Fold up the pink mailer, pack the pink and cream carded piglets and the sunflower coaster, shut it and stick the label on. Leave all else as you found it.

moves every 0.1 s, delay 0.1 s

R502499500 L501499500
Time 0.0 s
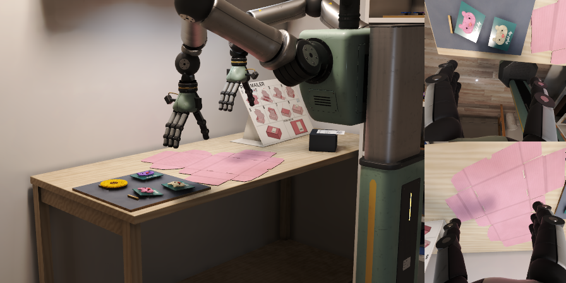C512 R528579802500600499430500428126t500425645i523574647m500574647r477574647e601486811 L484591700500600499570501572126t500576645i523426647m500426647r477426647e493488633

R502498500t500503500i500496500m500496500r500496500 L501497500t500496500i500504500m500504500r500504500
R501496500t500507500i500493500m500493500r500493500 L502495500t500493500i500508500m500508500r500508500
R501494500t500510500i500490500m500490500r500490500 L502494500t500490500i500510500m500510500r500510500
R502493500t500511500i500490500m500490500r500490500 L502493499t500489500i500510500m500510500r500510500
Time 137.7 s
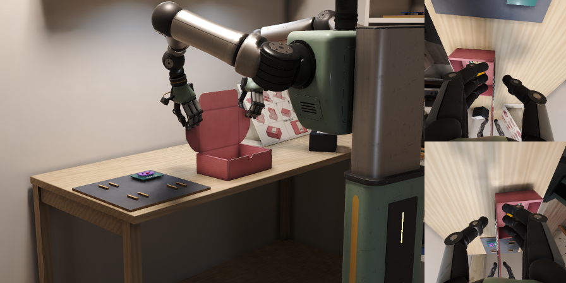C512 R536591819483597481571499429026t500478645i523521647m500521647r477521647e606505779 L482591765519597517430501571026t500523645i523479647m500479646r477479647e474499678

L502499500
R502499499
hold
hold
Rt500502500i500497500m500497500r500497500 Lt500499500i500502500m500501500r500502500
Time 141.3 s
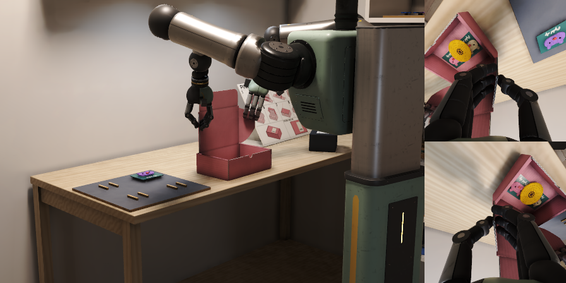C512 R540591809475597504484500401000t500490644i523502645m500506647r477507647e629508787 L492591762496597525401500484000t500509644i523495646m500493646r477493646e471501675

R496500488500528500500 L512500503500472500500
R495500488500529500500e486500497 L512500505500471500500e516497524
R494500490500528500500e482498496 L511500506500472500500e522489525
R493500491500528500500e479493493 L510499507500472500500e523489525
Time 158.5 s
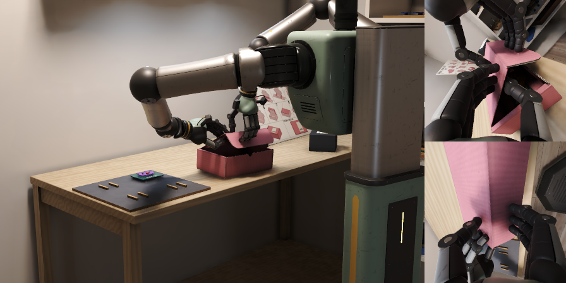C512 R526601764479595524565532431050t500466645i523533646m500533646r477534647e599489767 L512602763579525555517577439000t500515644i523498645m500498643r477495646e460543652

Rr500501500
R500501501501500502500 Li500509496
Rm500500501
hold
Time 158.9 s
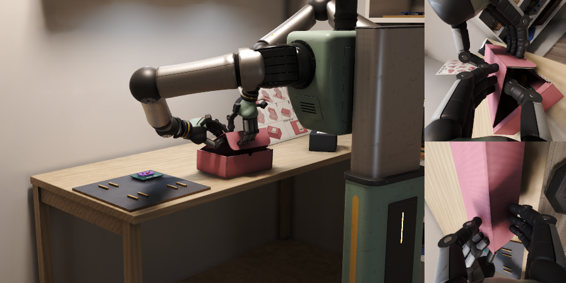C512 R525602764476594526564535432050t500466645i523533646m500534646r477534647e599489767 L512602763580525555518577439000t500515644i523498645m500498643r477496646e460543652

Rt500502500
R500501502503500503500t500506500
R500502502506500505500
R500503502507500506500t500506500e494500496
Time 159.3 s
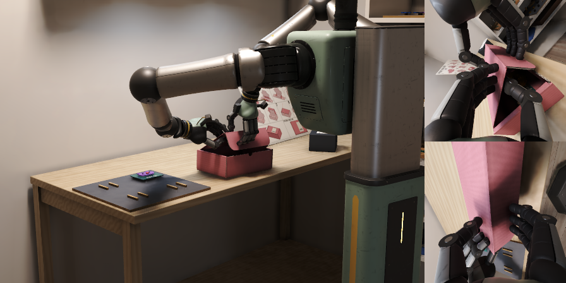C512 R525602764473592529563540433048t500469645i523533647m500534647r477534647e599489767 L512602763580525555518577439000t500515644i523498645m500498643r477496646e460543652

R499502503508500507500t500503499i500498500m500497499r500497500 L502499499500500500500
R499502503508500508500t500504498i500496499m500495499r500496499
R499502503508500508500
R499502503508500507500i500498500m500498500r500498500
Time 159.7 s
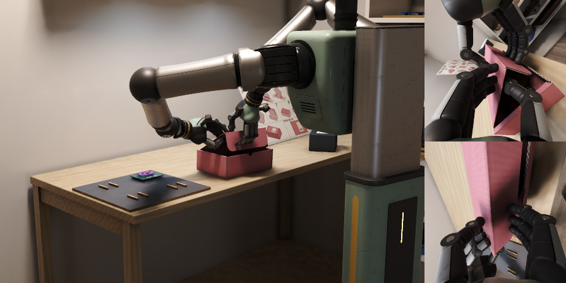C512 R524602765465586538559551437042t500472644i523532646m500532646r477532646e597489766 L512602763579525555518578439000t500515644i523498646m500498643r477496646e460543652

R499501502507500505500
R499500502504500503500t500501500
hold
hold
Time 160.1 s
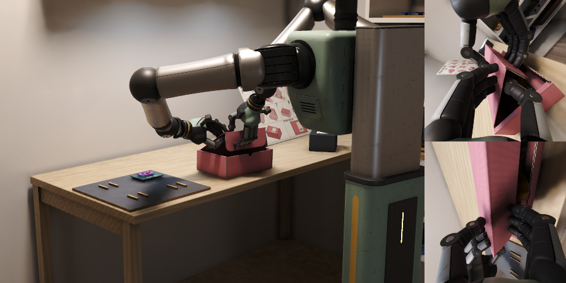C512 R524603766460581543555559441040t500473644i523531646m500531646r477531646e595490765 L511602763579525555518577439000t500515644i523497646m500498643r477496645e460543652

hold
Lt500479490i500507497m500512493r500510495
Lt500494498i500502499m500504498r500503499
Lt500501500i500499500m500499500r500499500
hold
Li500499500m500499500r500499500
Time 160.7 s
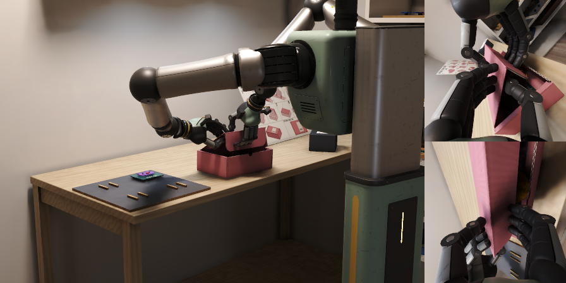C512 R524603766460581544555559441040t500474644i523531646m500531646r477531646e595490765 L511602763579525555518577439003t500517645i523496646m500496643r477495646e460543652

Rt500503500i500497500m500497500r500497500 Lt500500499i500499500m500499500r500499500
L502499500t500502500i500497500m500497500r500497500
Lt500507500i500490500m500488502r500490501
Rm500497500 Lt500508500i500484500m500484503r500487501
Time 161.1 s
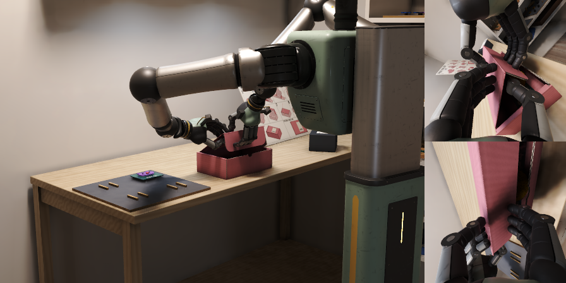C512 R524603766460581544555559441039t500474644i523530646m500530646r477530647e595490765 L512602763580525555518577439008t500520645i523494646m500494643r477493646e460543652

Rt500505499 Lt500508500i500485500m500488503
Ri500498500 Li500492500
Lt500504500r500497500
Lt500502500i500501501
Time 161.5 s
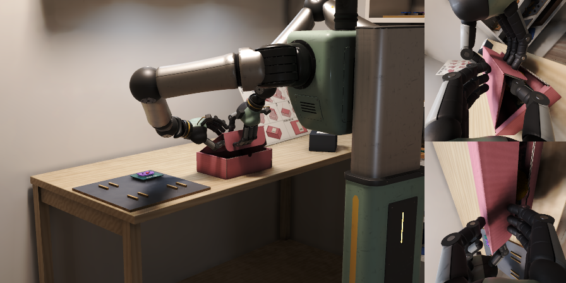C512 R524603766460580544555559441038t500474644i523529646m500530646r477530647e595490765 L512602763580525555518577439030t500529645i523479646m500481646r477481647e460543652

Lt500500499
hold
Lt500498500
Lt500497500
Lt500496500
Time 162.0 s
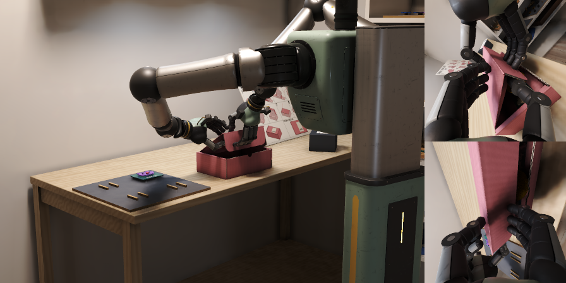C512 R524603766460580544555559441038t500474644i523529646m500530646r477530647e595490765 L512602763580525555518577439032t500530644i523480647m500481646r477480647e460543652

Lt500496500
Lt500496500
Lt500496500
Lt500496500
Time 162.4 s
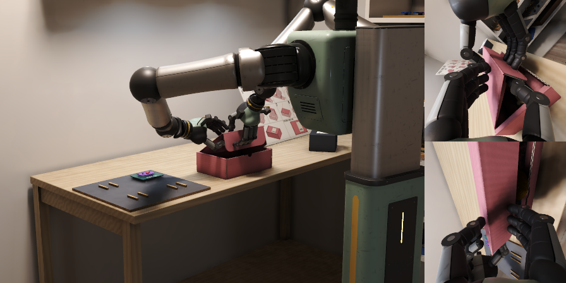C512 R524603766460580544555559441038t500474644i523529646m500529646r477530647e595490765 L512602763580525555518577439030t500528645i523480647m500481646r477480647e460543652

Lt500496500
hold
hold
Lt500497499
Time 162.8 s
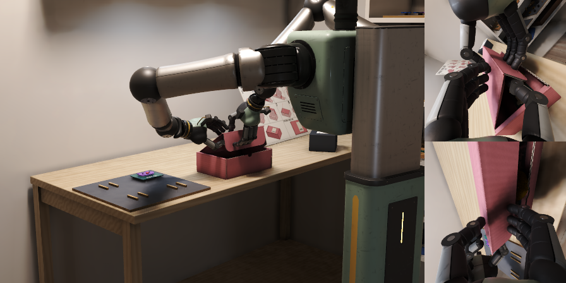C512 R524603766460580544555559441038t500474644i523529646m500529646r477530647e595490765 L512602763580525555518577439028t500526645i523480647m500481646r477480647e460543652

hold
hold
L500498498
L493498492
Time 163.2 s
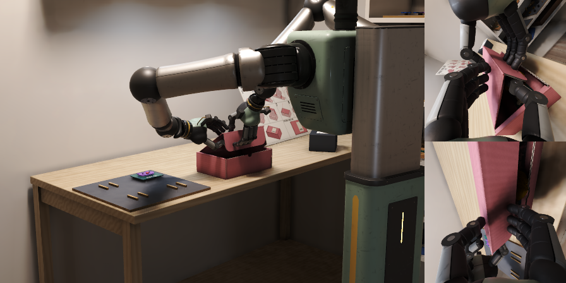C512 R524603766460580544555559441038t500474644i523529646m500529646r477530647e595490765 L512602763580525555518577439027t500526645i523480647m500481646r477480647e460543652

L485496486
L478494479
R502501499 L474490475t500499500
R503505497502500502500 L472485473t500501500e497487477
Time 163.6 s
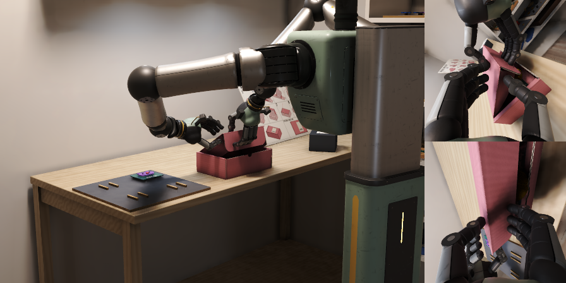C512 R524603766460580544555559441038t500474644i523529646m500529646r477530647e595490765 L505601758579525555518577439026t500524644i523480647m500481646r477480647e459541646

R505509496503500503500 L473480473t500500501
R506511495503499503500 L478477478
R506512494503499503500 L482476483t500498500
R506512495502500502500 L484475485
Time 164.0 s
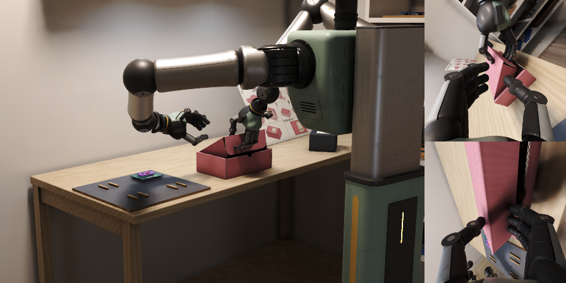C512 R525607764457577546553564444038t500474644i523530646m500530647r477530647e591494764 L493592746579525555518577439026t500524645i523480647m500481646r477480647e458534633

R505510496 L486477486t500498500
R503505497 L493486492
L499494497
hold
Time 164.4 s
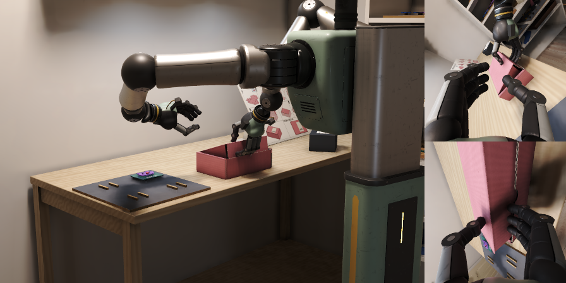C512 R526610763456576547552565445038t500473645i523530646m500530647r477530647e589496764 L488585741579525555518577439024t500522645i523480647m500481646r477480647e459532629

Ri500497500m500497500
hold
hold
R501501500493501493500t500503500i500499500m500499500
R499502499481502483500t500499500i500500499m500500499r500501500e516495510
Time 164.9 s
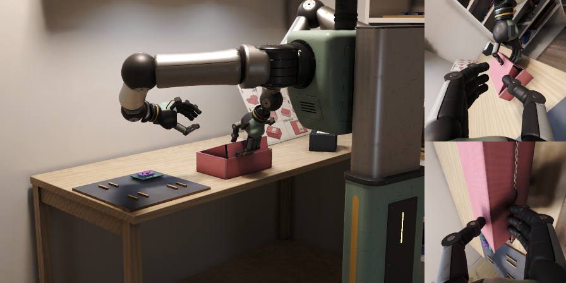C512 R526610763457577547553563444038t500474645i523529647m500529647r477529647e589496764 L488585741580525555518577439024t500522645i523480647m500481646r477480647e459532629

R500502498475501478500i500502500m500502500
R503502499476500479500t500498500r500502500
R505504500478500481500t500498500i500503500m500503500r500502500
R506504502479500482500i500501500m500501500r500501500
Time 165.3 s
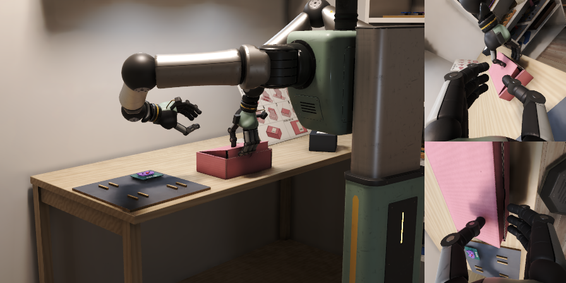C512 R527612762485597518566524428041t500472645i523530646m500530647r477530647e595495768 L488585741580525555518577439024t500522645i523480647m500481646r477480647e459532629

R505504503482500485500r500499500
R504504503485500487500i500498500m500499500
R503504502489500490500
R502504501494500494500i500499500
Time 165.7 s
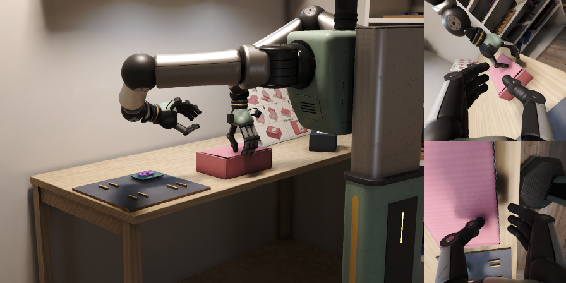C512 R529614763507599492567489427042t500471645i523530646m500531647r477530647e590502768 L488585741580525555518577439024t500522645i523480647m500481646r477480647e459532628

R502503500497500498500
hold
R502500500
hold
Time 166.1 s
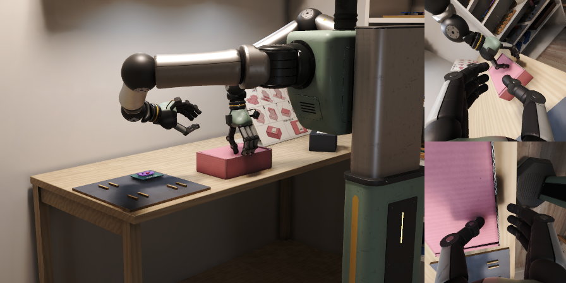C512 R529614763509599490567486427041t500471644i523530646m500530647r477530647e589503767 L488585741580525555518577439024t500522645i523480647m500481646r477480647e459532628

Ri500499500m500499500
R514494502503500502500t500497500i500503500m500503500r500503500 L499504509501502508500
R534486504509500507500t500496500e537475516 L495512523503505522500
R550486508514499513500t500494500 L494515533505507531500e500470545
R558495510518498517500 L494516535505508534500
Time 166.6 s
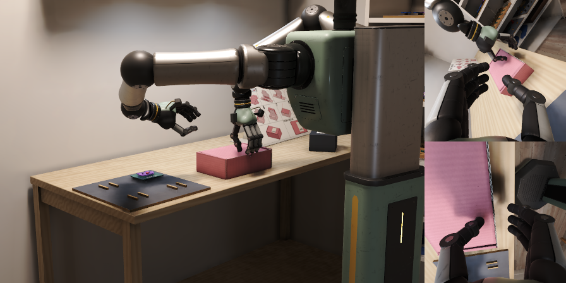C512 R537611765502600499568498427046t500469644i523532646m500532647r477532647e604495774 L485589748576540552498581441024t500522645i523480647m500481646r477480647e458525640

R557506510519498518500e559499525 L493516533504508534500
R554513509519497518500e560523530 L492518533504507534500e508480542
R538528508514498513500e546550531 L491519533505507534500e509489538
R515545508507499506500e522566524 L493519533505507534500e511492538
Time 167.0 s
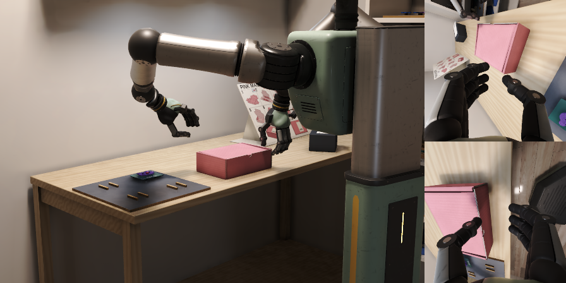C512 R558614770478595522567531432050t500466644i523532646m500533647r477533647e624497783 L482596761558566548458574448024t500522645i523480647m500481646r477480647e460516653

R502541506e507554513 L493519533505507534500e512494538
R500519502e502526505 L493519533505507533500e514496538
R500502499 L494520532505508533500e516500540
L495521531505507533500e517505539
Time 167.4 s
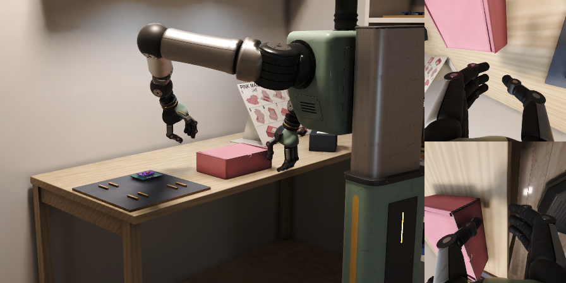C512 R561628772473592527565538435050t500465644i523532646m500533647r477533647e630517789 L477606775525584548421546460024t500522645i523480647m500481646r477480647e465513669

L500532529504506528500e517517538
L508548525503504521500e516534536
R497500506 L509543509502502512500
R492500515 L505522488
